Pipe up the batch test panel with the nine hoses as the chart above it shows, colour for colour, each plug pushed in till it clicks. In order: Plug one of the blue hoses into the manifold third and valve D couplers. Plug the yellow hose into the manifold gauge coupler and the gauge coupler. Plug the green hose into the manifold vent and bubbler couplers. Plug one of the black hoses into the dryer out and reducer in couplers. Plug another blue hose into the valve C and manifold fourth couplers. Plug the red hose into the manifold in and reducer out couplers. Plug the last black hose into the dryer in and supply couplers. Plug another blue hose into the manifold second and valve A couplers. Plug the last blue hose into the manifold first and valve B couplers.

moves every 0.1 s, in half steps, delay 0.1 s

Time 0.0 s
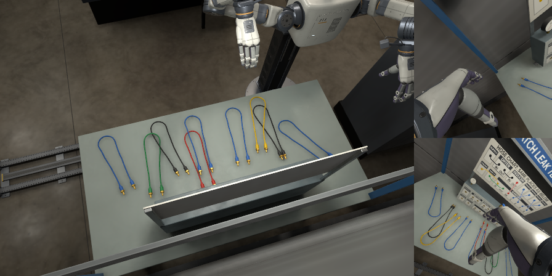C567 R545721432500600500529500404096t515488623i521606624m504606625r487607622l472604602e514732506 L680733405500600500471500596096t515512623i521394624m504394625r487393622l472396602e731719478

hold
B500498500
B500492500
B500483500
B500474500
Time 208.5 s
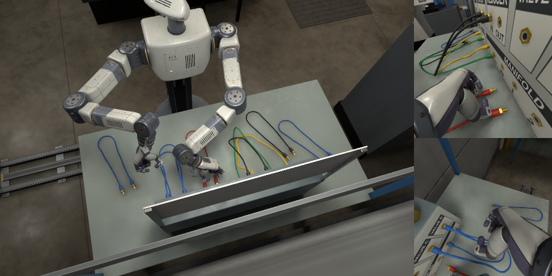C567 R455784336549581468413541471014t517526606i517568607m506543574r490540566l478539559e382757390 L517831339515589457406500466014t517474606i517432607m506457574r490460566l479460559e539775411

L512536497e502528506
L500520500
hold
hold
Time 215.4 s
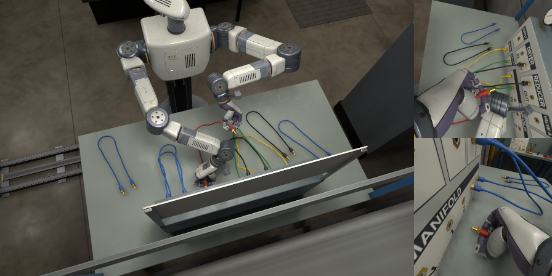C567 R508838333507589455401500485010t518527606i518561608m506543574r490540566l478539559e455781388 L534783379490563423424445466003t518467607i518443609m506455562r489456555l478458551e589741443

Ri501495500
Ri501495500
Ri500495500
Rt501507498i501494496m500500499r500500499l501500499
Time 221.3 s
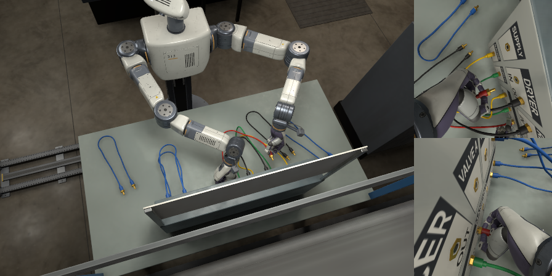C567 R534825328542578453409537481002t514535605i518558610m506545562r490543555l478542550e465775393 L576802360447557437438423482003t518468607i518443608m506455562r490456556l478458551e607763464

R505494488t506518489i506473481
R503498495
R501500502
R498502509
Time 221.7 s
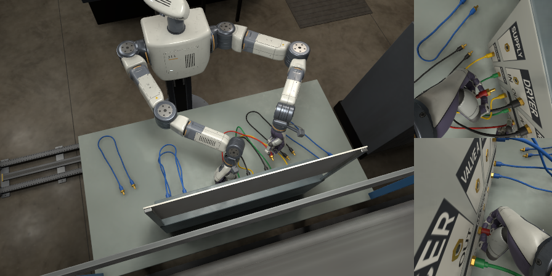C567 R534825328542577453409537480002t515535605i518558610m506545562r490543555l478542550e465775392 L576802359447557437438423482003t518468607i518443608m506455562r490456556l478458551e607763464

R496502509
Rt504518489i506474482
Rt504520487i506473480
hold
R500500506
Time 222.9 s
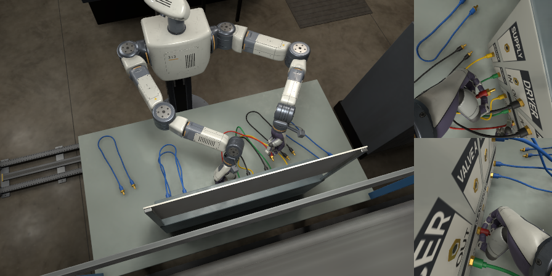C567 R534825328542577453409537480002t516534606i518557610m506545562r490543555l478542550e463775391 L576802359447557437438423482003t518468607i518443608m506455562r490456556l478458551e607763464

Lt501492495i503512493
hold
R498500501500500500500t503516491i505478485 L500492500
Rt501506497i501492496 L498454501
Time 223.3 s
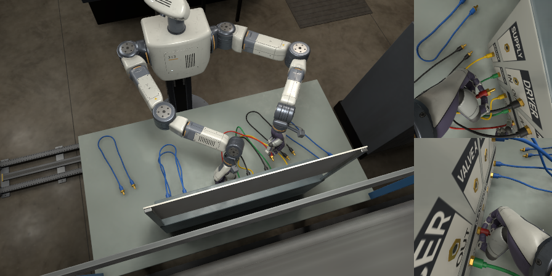C567 R534825328542577453409537480002t516534606i518557610m506545562r490543555l478542550e463775391 L576802359447557437438423482003t518468607i518443608m506455562r490456556l478458551e607763464

Rt500499500i500501500 L496416499
Rt500497500i500503500 L481414493504500493500t500491494i503514492
R497496505t500495500i500504499 L463436486510502483500t500492495i503513493
R481476526t500490500i499512497m500499505r500498504l501499504 L444474479516502475500t500489494i503515491
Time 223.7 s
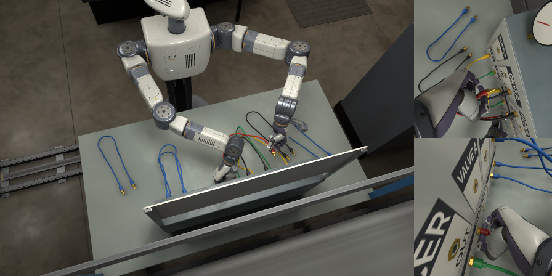C567 R533825329542578453409537480006t516532607i518560611m506545562r490543555l478542550e463775391 L574787358449560439436426481003t518468607i518443608m506455562r490456556l478458551e606758461

R459452547501500496500t500491501i499511496m500498507r500499503l500499503 L434502473518502470500t501492495i503513492
R438438537506498486500t501498500i500506498m500499509r500498507l501498506 L428516473520502467500
R425432515512494478500i500499500m500500506r500499504l500499503 L426518474520502467500t501492495
R419432500513492473500i500497500m500500505 L425520472520504467500e421470421
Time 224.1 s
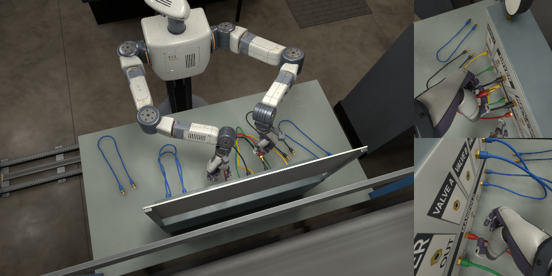C567 R524815336548576455412544480018t517524607i517570608m506543570r490541561l478540555e449771384 L560788354463578449421445473003t518468607i518443609m506455562r490456556l478458551e595751446

R420432496513492471500m500500503r500500502l500500502 L427520471520504467500
R422434496514492471500 L428520473519502465500
R424434497513492473500r500500502 L428520473517502466500
R424436497513492473500r500500502l500500502 L431522470518502468500
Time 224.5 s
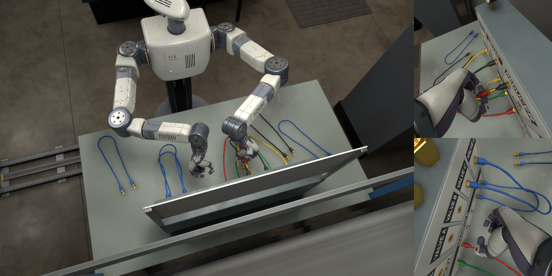C567 R508800336565568466424563480015t517526607i517568608m506543574r490541563l478540558e423768380 L546793348484591462409471469003t518468607i518443609m506455562r490456556l478458551e577746430

R429440498512492476500 L440522465516502470500
R445454497509492481500r500500502 L466520460511502482500
R462468498506494486500l501500501 L495518460
R483484499 L509510474
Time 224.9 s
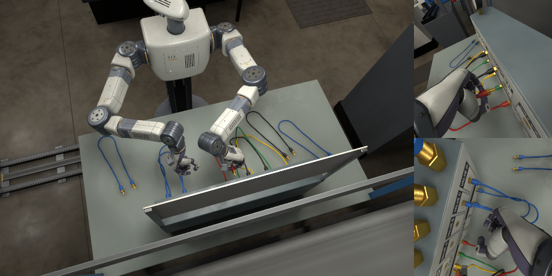C567 R496789336576559473436574482014t517526607i517568608m506543574r490541565l478539559e404768381 L536797342499596471406489469003t518468607i518443609m506455562r490456556l478458551e555747418

hold
L502500499
hold
hold
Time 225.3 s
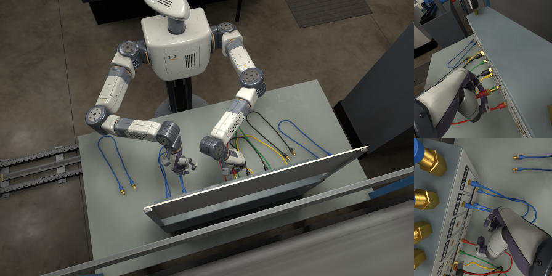C567 R494787336578557475438576482014t517526607i517568608m506543574r490541566l479539560e401768382 L537798339499596471406489469003t518468607i518443609m506455562r490456556l478458551e553749417

hold
hold
hold
hold
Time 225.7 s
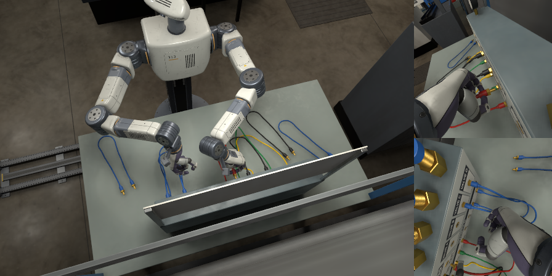C567 R494787336578557475438576482014t517526607i517568608m506543574r490541566l479539560e401768382 L537798338499596471406489469003t518468607i518443609m506455562r490456556l478458551e553749417

hold
hold
hold
hold
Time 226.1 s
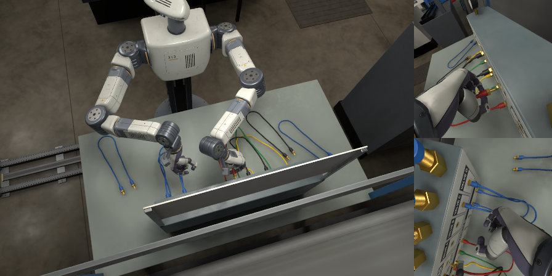C567 R493787336578557475438576482014t517526607i517568608m506543574r490541566l479539560e401768382 L537798338499596471406489469003t518468607i518443609m506455562r490456556l478458551e553749417

hold
L501500498498500499500
L501502496493498496500
L502504493488498495500
L504504491486498496500
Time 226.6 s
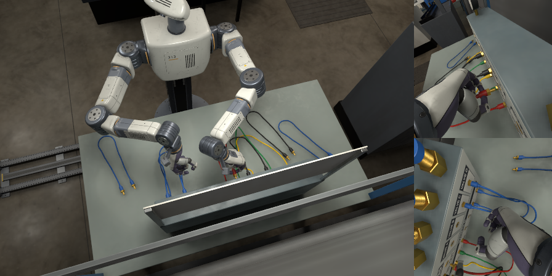C567 R493787336578557475438576482014t517526607i517568608m506543574r490541566l479539560e401768382 L537799338500595469406490468003t518468607i518443609m506455562r490456556l478458551e553749417

L504502491489498497500
L504502491
L503500489
L503500489
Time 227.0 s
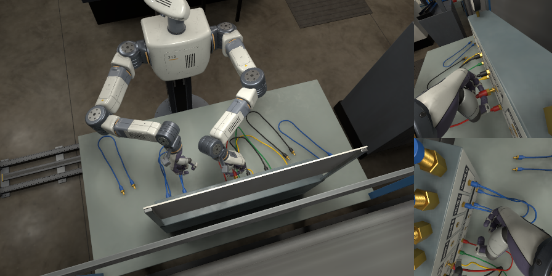C567 R494787336578557475438576482014t517526607i517568608m506543574r490541566l479539560e401768382 L538799336503592462406490468003t518468607i518443609m506455562r490456556l478458551e554749417

L503500489
L504500491
R500500500 Lt501490494i503514491
Lt502488493i504516490
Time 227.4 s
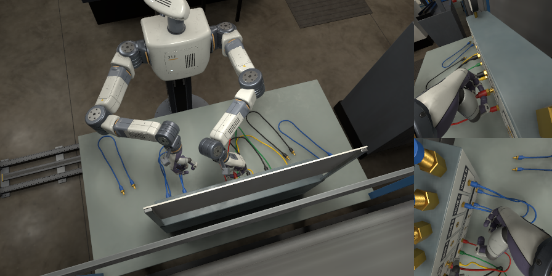C567 R493787336578557475438576482014t517526607i517568608m506543574r490541566l479539560e401768382 L538799334503592462406490468003t517468607i518443609m506455562r490456556l478458551e552750416

Lt502486492i504518488
Lt503484490i505520486
L501502496498500499500t503481489i505522484
L502502491491498496500t503480488i505523483
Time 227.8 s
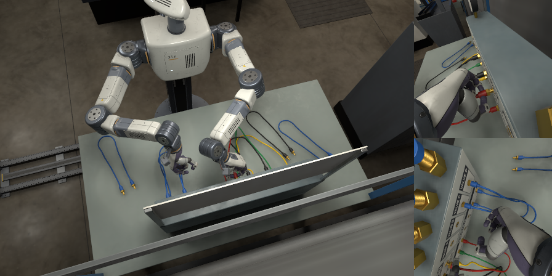C567 R493787336578557475438576482014t517526607i517568608m506543574r490541566l479539560e401768382 L539799334503592462406490468003t517467606i518443608m506455562r490456556l478458551e552750416

L502500487479498493500t503481488
L503500480473498491500
L502500479473498491500
L504496472479498493500
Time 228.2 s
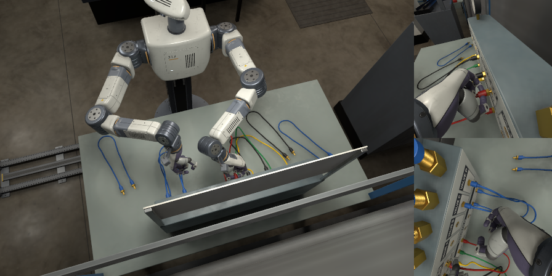C567 R493787336578557475438576482014t517526607i517568608m506543574r490541566l479539560e401768382 L539799332507587450406490468002t516466606i519443608m506455562r490456556l478458551e554749417

L507496467
L503498468t506480488i506525483
R500504492502500499500 L503496474t506479487
R502506491 L503498480
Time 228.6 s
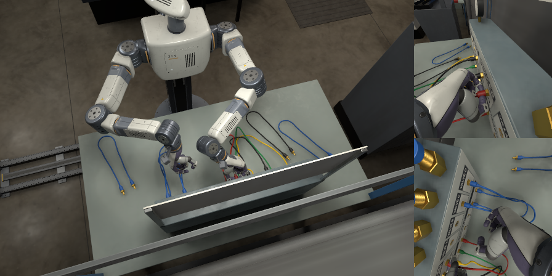C567 R493786337578557475438576482014t517526607i517568608m506543574r490541566l479539560e401768382 L539799330511582444406490467002t514466606i518442609m506455562r490456556l478458551e553750416

L503502489
L501502496
L499504502
L497504505
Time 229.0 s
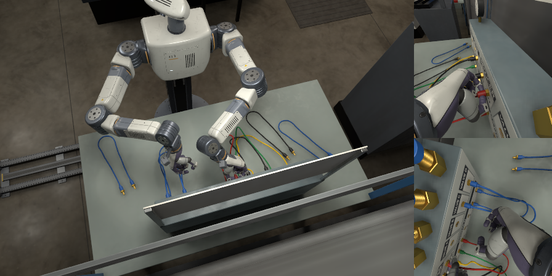C567 R493787336578557475438577482014t517526606i517568608m506543574r490541566l479539560e401768382 L539799330511581443406490468002t515466606i518442609m506455562r490456556l478458551e555749417

hold
Lt504481488i505523484
Lt504479486i506525482
R498500501 Lt504481489i505522485
R484496511496496509500 Lt501492496i502510495
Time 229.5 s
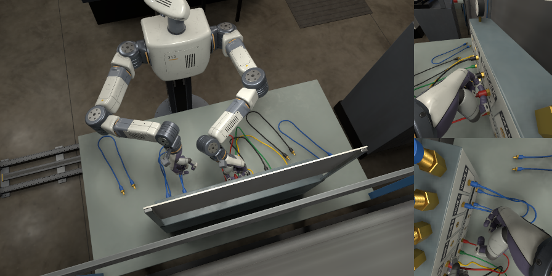C567 R493787336578557475438577482014t517526607i517568608m506543574r490541566l479539560e401768382 L539799331510581443406490468002t516466606i518443609m506455562r490456556l478458551e555749417

R466492526492492521500 Lt500501500i499500500
R456490536489488528500 Lt500503500i500498500
R452490537489488528500 L499500502t500505501i499496499
R454490536489488528500 L493484527t500509500i499489498m500501504r500502503l500501503
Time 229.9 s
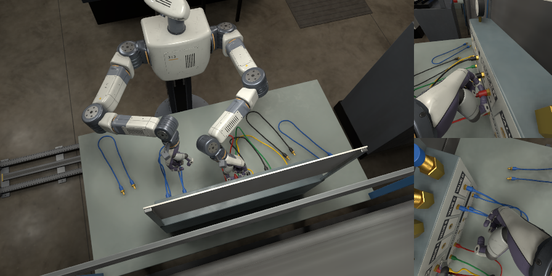C567 R487786341572566476430567475015t517526607i517568608m506543574r490541566l479539560e398765383 L539799331510582443406490468005t516468607i518441610m506455562r490456556l478458551e555749417

R456490536487488529500 L486460558500498500500t500509501i499489498m500501506r500501503
R457490537490488530500e475454514 L482452580503496503500t500502499i499494499m500500507r500502506l501502506
R457490537489488528500e470440519 L478458590507492508500t501498499i500500499m500500506r500501503l501501503
R470492525493492519500e480454516 L476466590509490510500i500502500m500500506e520452527
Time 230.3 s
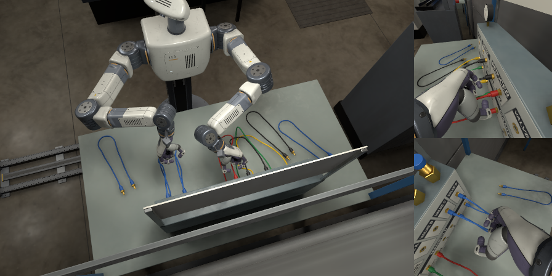C567 R477785348559577476421549463015t517526607i517568608m506543574r490541566l479539560e393759385 L536793341510582444406489467018t516477607i517430608m506456568r490458559l478460554e560744421

L475470588511490509500i500502500r500500502l501501503e506430534
L475474586511488509500e497420540
R499502498501500502500 L476474584510488512500r500500502e492420544
L486482558509492508500r500500502l500500502e492444531
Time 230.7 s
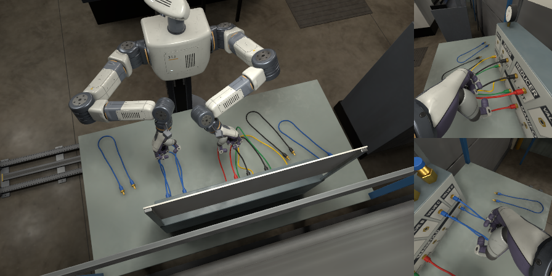C567 R473784352553581475418541459015t517526606i517568608m506543574r490541566l479539560e390753387 L531787361508586450410485460014t517474606i517432608m506456574r490459563l479461558e563730428

R501498502 L495492524r500500502
hold
Lr500501501
Lr500501501
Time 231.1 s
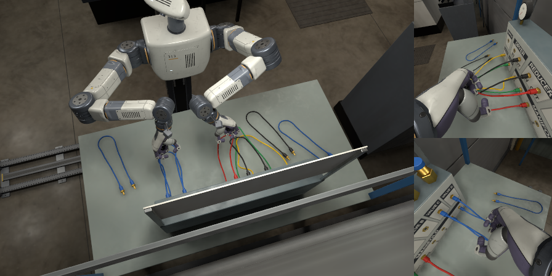C567 R473784352552581475418540459015t517526607i517568608m506543574r490541566l479539560e390753387 L529784368507588453412483456014t517473606i517432608m506456574r490459565l479461560e562723432

hold
hold
L501498502
R502500499
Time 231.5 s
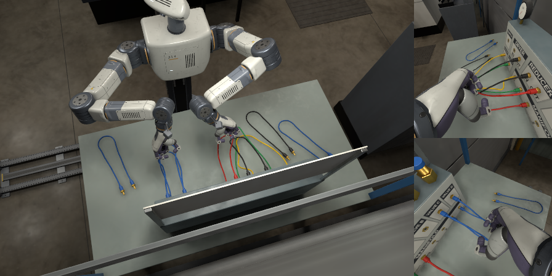C567 R473784352552582475418540459015t517526607i517568608m506543574r490541566l479539560e390753387 L529784368507588453412483456014t517473606i517432608m506456574r490460566l479461560e562723432

hold
hold
hold
B500504500
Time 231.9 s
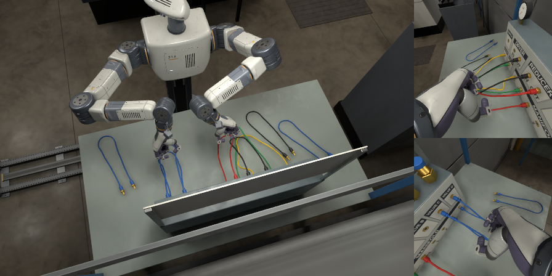C567 R473784352552582475418540459015t517526606i517568608m506543574r490541566l479539560e390753387 L529784368507588453412483456014t517473606i517432608m506456574r490460566l479461560e562723432

B500514500
R502500501 B500526500
B500536501
B500546501
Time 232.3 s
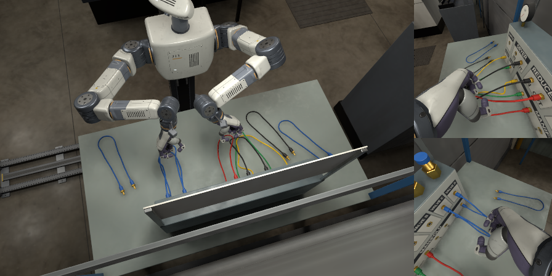C567 R479784354553581476418541459015t517526607i517568608m506543574r490541566l479539560e396753388 L536784370507588453412484456014t517473606i517432608m506456574r490460566l479461560e568723434

B500554501
B499559501
L500500500 B499563501
B500564501
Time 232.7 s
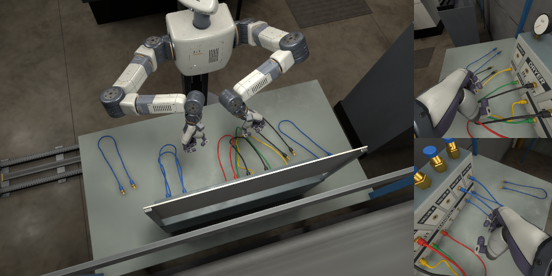C567 R504784361553581476418541459015t517526607i517568608m506543574r490541566l479539560e418753395 L560784378507588453412483455014t517473606i517432608m506456574r490460566l479461560e590723441

B500564501
B500562501
B500557501
B500551501
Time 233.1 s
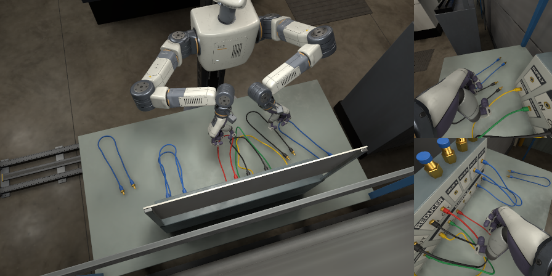C567 R532784369553582476418540459015t517526607i517568608m506543574r490541566l479539560e445753402 L588784386507588453412483455014t517473606i517432608m506456574r490460566l479461560e617723449

B500543500
B500534500
B500523500
B500511501
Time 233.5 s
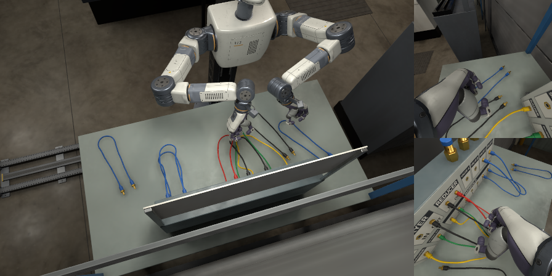C567 R548784374552582476418540459015t517526607i517568608m506543574r490541566l479539560e464753408 L604784390507588453412483455014t517473606i517432608m506456574r490460566l479461560e636723454

hold
hold
hold
hold
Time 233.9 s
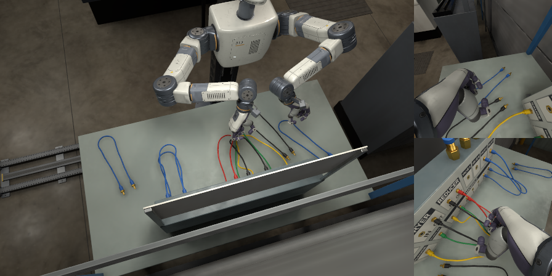C567 R550784374553581476419540458015t517526607i517568608m506543574r490541566l479539560e467753408 L606784391507588453412483455014t517473606i517432608m506456574r490460566l479461560e639723455

hold
hold
hold
hold
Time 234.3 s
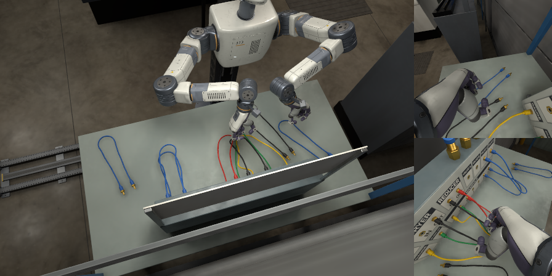C567 R550784374553582476419540458015t517526607i517568608m506543574r490541566l479539560e467753408 L606784391507588453412483455014t517473606i517432608m506456574r490460566l479461560e639723455

hold
hold
L502538487503498495500
L503576474505494490500
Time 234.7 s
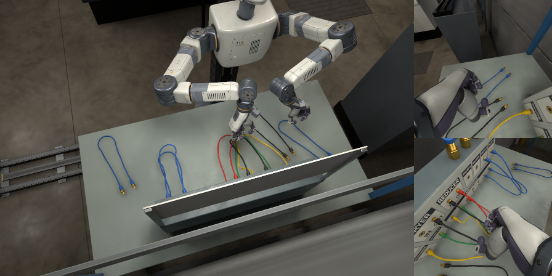C567 R550784374553582476419540458015t517526606i517568608m506543574r490541566l479539560e467753408 L606784391507588453412483455014t517473606i517432608m506456574r490460566l479461560e639723455

L503594466507492488500
L503592466505492488500
L505592467505494488500
L504590470505494490500
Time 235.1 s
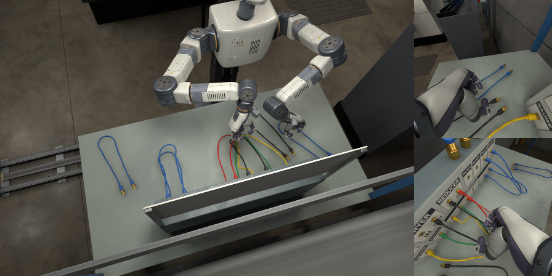C567 R550784374553582476418540458015t517526606i517568608m506543574r490541566l479539560e467753408 L608805384518589458414494449014t517473606i517432608m506456574r490460566l479461560e632733446

L504590476504494493500
L501590483503496495500
L502576491
L499556498499500498500
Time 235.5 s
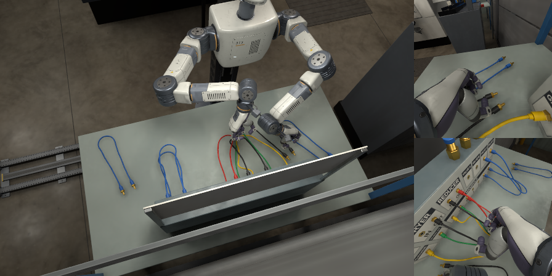C567 R550784374553582476418540458015t517526606i517568608m506543574r490541566l479539560e467753408 L608822380524589462416499446014t517473606i517432608m506456574r490460566l479461560e625747439

L501530502
hold
hold
hold
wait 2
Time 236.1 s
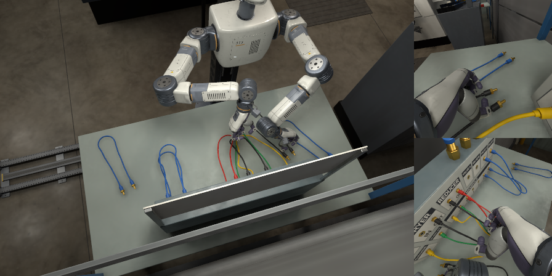C567 R550784374553582476419540458015t517526607i517568608m506543574r490541566l479539560e467753408 L609829380524589462416500446014t517473606i517432608m506456574r490460566l479461560e624752437

L499500498
hold
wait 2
L523522500
L541542499
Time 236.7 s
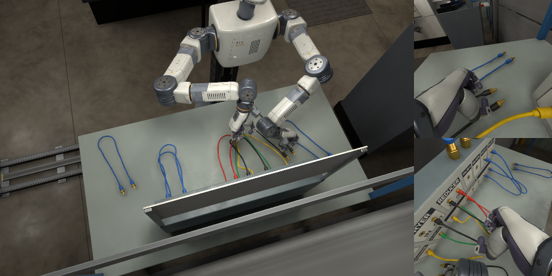C567 R550784374553582476419540458015t517526606i517568608m506543574r490541566l479539560e467753408 L609830379524589462416500446014t517473606i517432608m506456574r490460566l479461560e624752437

L535548500e527540500
L517540501e516538497
L506522505
L506502505
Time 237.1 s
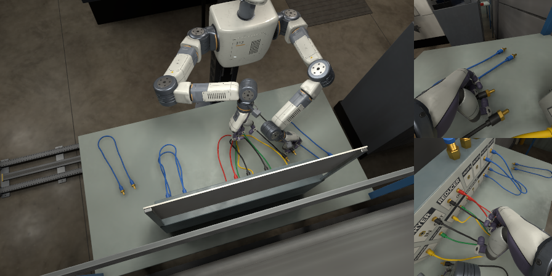C567 R550784374553582476419540458015t517526606i517568608m506543574r490541566l479539560e467753408 L615838379524589462416500446014t518473606i517433607m506456574r490460566l479461560e628758437

L507502504
L507504502
hold
L502504501t499501501i500499501
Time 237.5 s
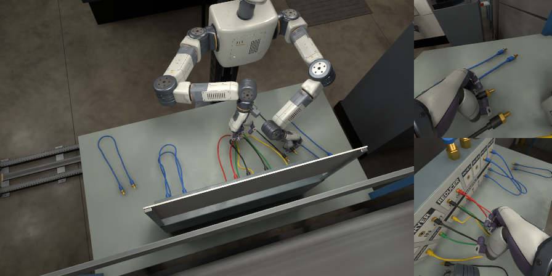C567 R550784374553581476419540458015t517526607i517568608m506543574r490541566l479539560e467752408 L616838380524589461416500446014t518473606i517433607m506456574r490460566l479461560e629758438

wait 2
Lt499495501i500504501
Li500505500
Lt500495500
Li501505500
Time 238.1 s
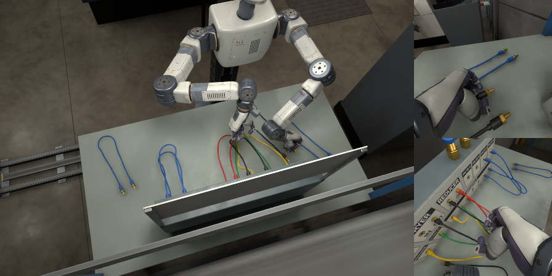C567 R550784374553581476419540458015t517526606i517568608m506543574r490541566l479539560e467752408 L616838380524589461416500446010t518471607i517436608m506456574r490460566l479461560e630758438

Li501505500
Lt499503500i500505500
Li500503500
Lt500492497i501508496m500500499r500500499l500500499
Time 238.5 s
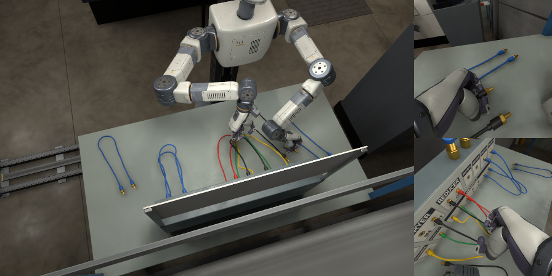C567 R550784374553581476419540458015t517526607i517568608m506543574r490541566l479539560e467752408 L616838380525589462416500446006t518470606i518441608m506456574r490460566l479461560e630758438

Lt501482492i503514491m500500497r500500497l501500497
Lt502476488i504519487
Lt502477488i504519487m500500497r500500497
Lm500500497r500500497l501500497
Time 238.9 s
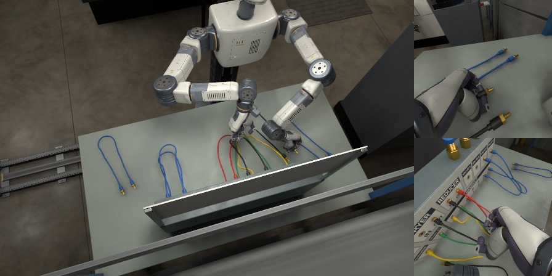C567 R550784374553581476419540458015t517526606i517568608m506543574r490541566l479539560e467752408 L616838380524589462416500446003t518468605i519443607m506456572r490460564l479461558e630758438

Lm500500497
Lm500500497r500500497
Li504520486m500500497r500499497l500500498
L500498500
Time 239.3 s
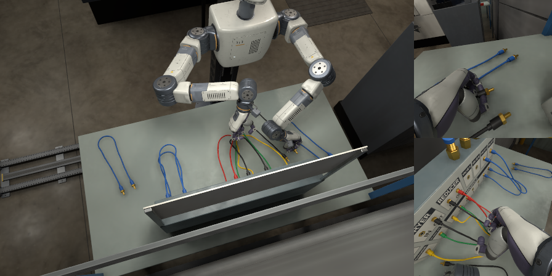C567 R550784374553581476419540458015t517526606i517568608m506543574r490541566l479539560e467752408 L616838380525589462416500446002t517466605i519442607m506456568r490460561l479461555e630758438

L503466503m500500497r500499497l500499498
L507432510497498503500t503481489i504519487m500500497
L517432530486496510500t502485492i503516490r500499498l500499498
R507502502 L529454550477496515500t502489495i503513493m500499498
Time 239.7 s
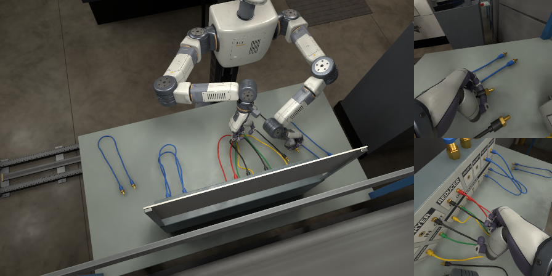C567 R550784374553582476419540458015t517526607i517568608m506543574r490541566l479539560e467752408 L617832381524589461416499446002t517466605i519442608m507456564r490459557l479460552e632753439

R540522503496494507500e535482492 L536468558474496518500t501490495i502511493l500499499
R576546503491490513500e570478484 L536472558474496518500t502488494i503514492r499499499
R592556503488488516500e591496478 L538474560472496518500t502486492i504516490l500499500
R592556503488488516500e600508479 L538474560472494518500r499499499
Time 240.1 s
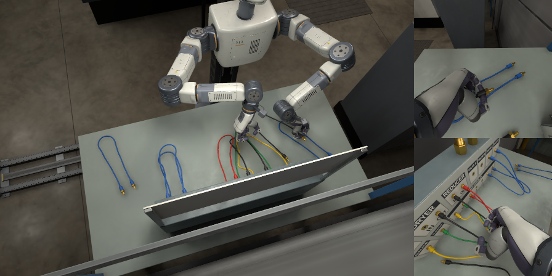C567 R558789374550583476419535454015t517526606i517568608m506543574r490541566l479539560e475750406 L623823392515583446419479445003t517466606i518442608m506455562r490458556l478459551e650744451

R592554503488488516500 L536474560475494520500t502489494i503513492r500499499l500499499
R590554503488486516500 L534474561474496518500t501492496i502511494
R591556505488486516500 L534474559474496518500
R591556505488488516500 L533478555476496517500
